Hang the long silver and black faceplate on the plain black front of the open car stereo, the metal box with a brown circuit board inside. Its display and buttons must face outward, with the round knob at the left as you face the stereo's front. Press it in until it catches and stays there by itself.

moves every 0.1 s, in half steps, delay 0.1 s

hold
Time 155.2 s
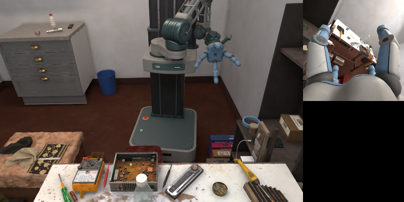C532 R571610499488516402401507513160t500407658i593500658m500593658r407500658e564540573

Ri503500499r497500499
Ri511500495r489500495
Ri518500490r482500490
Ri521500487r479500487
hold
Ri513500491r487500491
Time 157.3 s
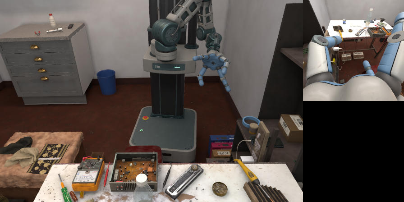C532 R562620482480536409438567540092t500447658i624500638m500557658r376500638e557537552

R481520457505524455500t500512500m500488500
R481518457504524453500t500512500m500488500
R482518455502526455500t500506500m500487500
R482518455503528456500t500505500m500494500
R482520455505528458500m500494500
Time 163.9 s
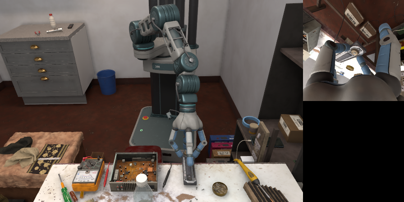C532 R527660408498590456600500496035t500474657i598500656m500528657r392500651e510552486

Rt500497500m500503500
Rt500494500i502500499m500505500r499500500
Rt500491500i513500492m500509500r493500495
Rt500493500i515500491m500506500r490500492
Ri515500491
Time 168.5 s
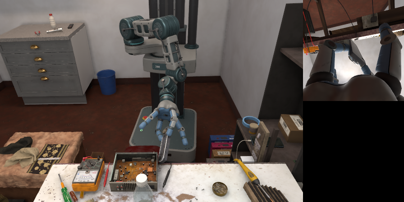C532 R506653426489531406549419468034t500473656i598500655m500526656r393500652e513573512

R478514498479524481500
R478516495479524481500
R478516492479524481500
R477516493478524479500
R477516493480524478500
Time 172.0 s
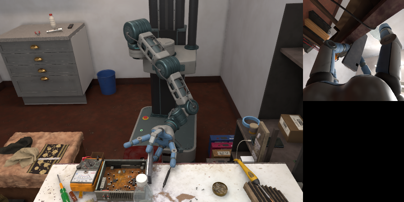C532 R491660407451502413500400497034t500473656i598500655m500526656r393500652e514614504

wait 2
Rt500509496m500485493
Rt500499500m500500499
Rt500498500m500502500
Rt500496500m500504500
Rt500496500m500504500
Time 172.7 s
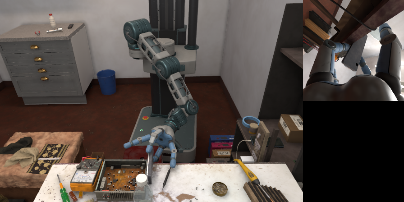C532 R491660407451502413500400497039t500471656i598500655m500528656r393500652e514614504

hold
Ri509500496m500504501r494500496
Rt500498501i517500490m500504501r491500494
Rt500497501i518500489m500504501
Ri515500489m500503501r493500495
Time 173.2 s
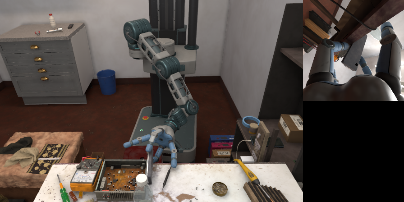C532 R491660407451502413500400497049t500466657i611500648m500534657r387500647e514614504

Rt500498501i511500492r494500495
Ri508500494r494500495
R500500500500496500500i506500495m500501500r494500495
R500500500500492500500r495500495
R498500501500484500500r496500496
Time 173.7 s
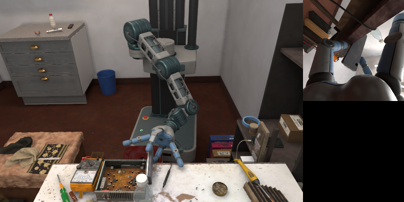C532 R491660407453502412500400497053t500464658i623500639m500536657r379500641e513614504

R501500502500476500500
R500500503498468501500
R501500502497462500500
R501500502499458498500
R501500502499458498500
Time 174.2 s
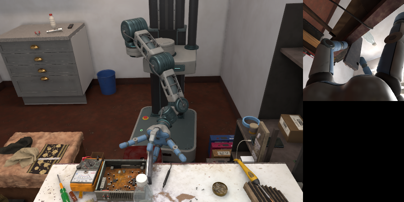C532 R492660407476501403500400498053t500464658i624500638m500536657r376500638e503607507

R500502503499458498500
R497502500500460500500
R494500499498464501500
R496500498497472500500
R496498501499482498500
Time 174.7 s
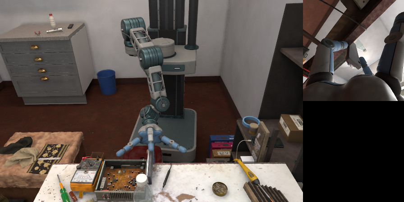C532 R493661407512500401500400500053t500464658i624500638m500536657r376500638e491597496

hold
R501498502
hold
hold
hold
Rt500512500m500489500
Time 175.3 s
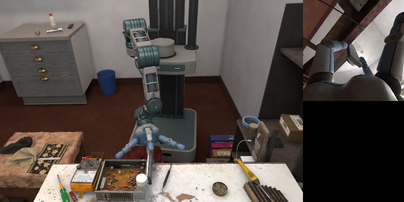C532 R493660407515500401500400500053t500464658i624500638m500536657r376500638e491595492

R499502498
Rt500511500m500488500
Rt500504498m500495498
Rt500513493i497500503m500480490r503500503
Rt500522487i494500506m500467480r506500505
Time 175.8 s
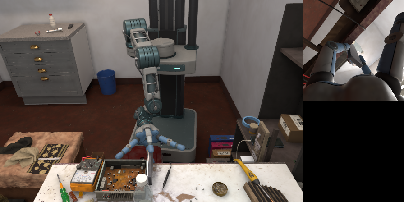C532 R493660407515500401500400500039t500472658i624500638m500530658r376500638e491595491

Rt500523487i493500506m500465479r507500506
Ri492500506r507500506
Ri493500506m500465479r507500505
Ri493500505r507500505
Ri493500505r507500505
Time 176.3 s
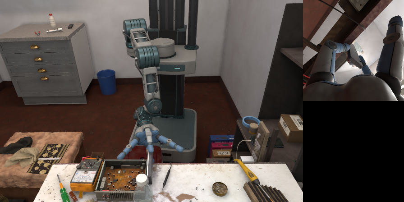C532 R493660407515500401500400500036t500473656i614500646m500528657r386500646e491595491

Ri494500504r507500505
Ri494500504r507500505
hold
R501496502500500503500i496500502r501500500
R506488501501500507500i498500501r497500498
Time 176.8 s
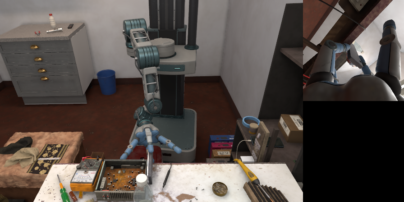C532 R493660407515500401500400500036t500473656i606500652m500528657r395500653e491595491

R510476500501500517500
R517466499501500527500i497500501r502500501
R520466499501500533500r502500501
R523474500500500536500
R524488498502500537500i496500502r502500501
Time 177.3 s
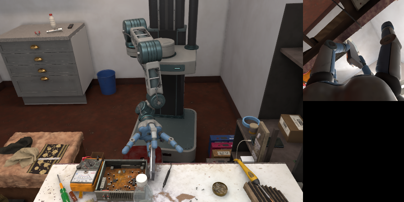C532 R496654407515504401521402499036t500473656i602500654m500528657r395500652e495587492

R526496497500500538500
R524500498500500538500i496500502r503500502
R524500498500500536500
R526500497500500536500
R526500497502500537500m500465478r500500499
